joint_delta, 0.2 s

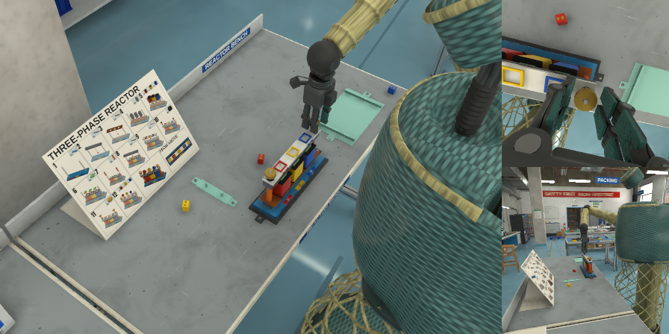R joints 120 49 51 140 -89 -66 80, 475 -167 183, 0 0 -100, 7 -100 0, 40. Torso joints 706. Base. Camera -100 744 1253, 43 -47 -77, -74 -68 0

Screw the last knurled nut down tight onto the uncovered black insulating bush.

R502498499500501501241500 B500500500
